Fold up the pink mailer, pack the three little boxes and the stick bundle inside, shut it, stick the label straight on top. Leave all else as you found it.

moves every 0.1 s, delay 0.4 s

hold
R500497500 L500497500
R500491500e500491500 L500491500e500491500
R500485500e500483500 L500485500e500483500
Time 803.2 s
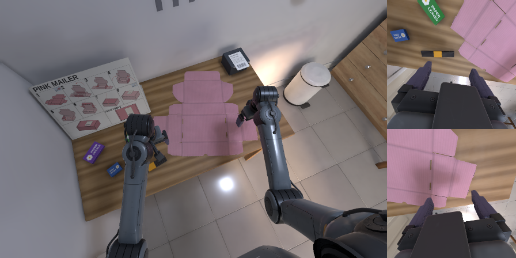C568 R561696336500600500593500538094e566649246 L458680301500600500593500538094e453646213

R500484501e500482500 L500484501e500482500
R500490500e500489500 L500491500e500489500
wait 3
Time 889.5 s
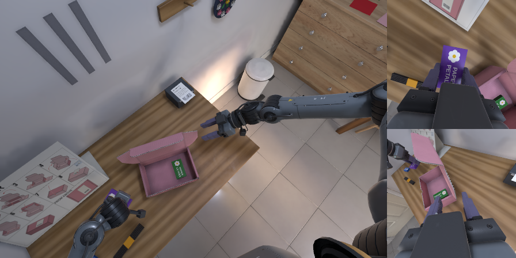C568 R507682317418556486494517598050e611588299 L423704252470594517550500587054e410636161

L545507534499524499500
L534505525500518500500e508502534
L521503516500511500500e503499523
L508501507e502500511
Le500500502
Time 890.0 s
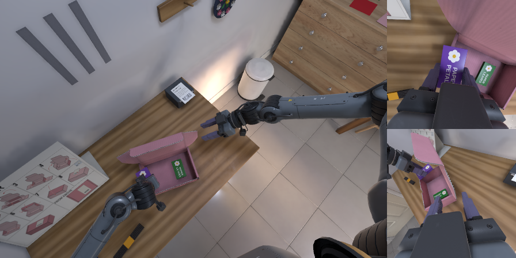C568 R507682317418556486494517598050e611588299 L450706272482594530586500551054e408639186

hold
L500500500500500500500
L500501500
L500506500
L500513499
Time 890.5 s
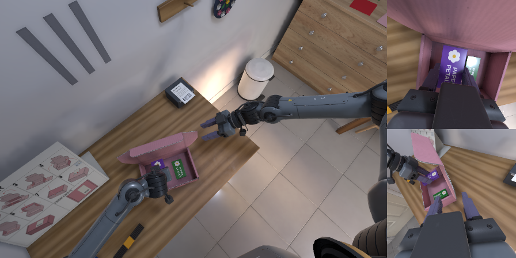C568 R507683317418556486494517598050e611588299 L460707279488594532594500534054e411640196

L501522499
L500529499
L500532498
L500530498
L500523499
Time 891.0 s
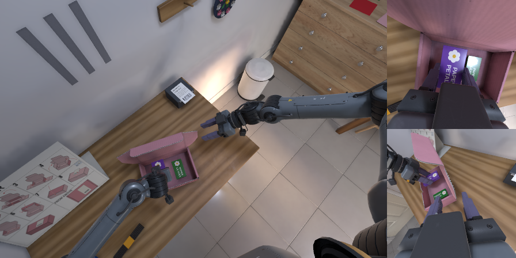C568 R507683317418556486494517598050e611588299 L460711279488594532594500534054e410639198

L500515499501500499512
hold
L500502500500500500500
hold
hold
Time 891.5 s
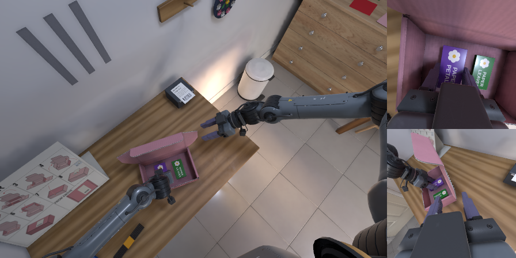C568 R507683317418556486494517598050e611588299 L460726278488594532594501534054e410638203

L500499500
hold
hold
hold
hold
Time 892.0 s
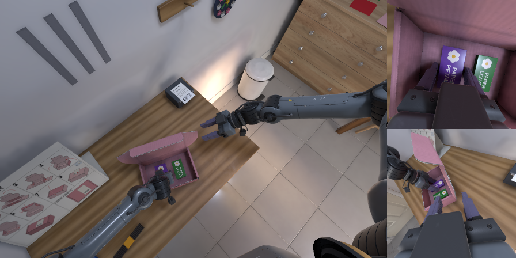C568 R507683317418556486494517598050e611588299 L460728278489594532594500534066e410638203

hold
L501500499
hold
L501501499
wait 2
L500482500
L498464499500500500508e493499489
L489457495e491499481
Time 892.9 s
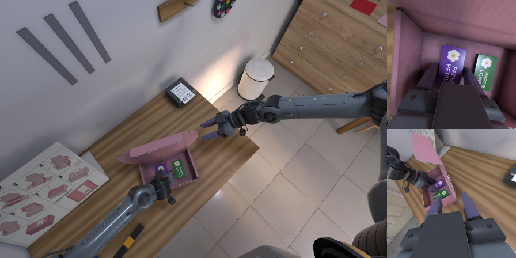C568 R507683317418556486494517598050e611588299 L461728278489594532594500534066e410638203

L479459488500497500500e492500472
L470469473499488500500e493500460
L464481459499479500500
L461490449500471501500
L460494444500467501500
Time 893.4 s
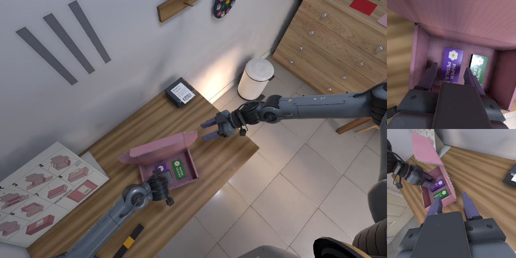C568 R507682317418556486494517598050e611588299 L459715277489594533594499534073e407637198

L461497447500468500500
L463500453500470500500
L464502456500469501500
L466502457499468501500
L467503459499467500500
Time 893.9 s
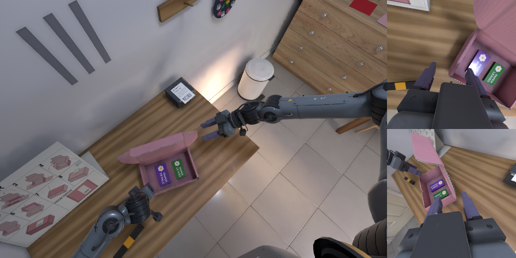C568 R507682317418556486494517598050e611588299 L440705255477594525572500569074e403634172

L469504459500465500500
L468505459500464501500
L468506460500463501500
L469507461500463500500
L470507461500464500500
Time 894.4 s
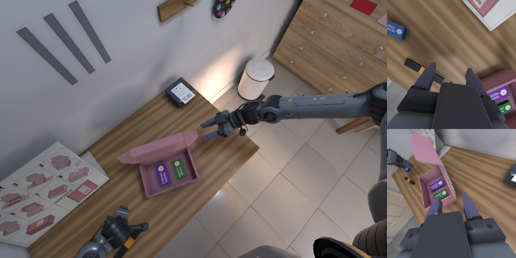C568 R507682317418556486494517598050e611588299 L421705231467594507520500598074e408628147

L471508461500466501500
L470511463500467501500
L470518464500467500500
L474523468500469500500
L486516481499480500500
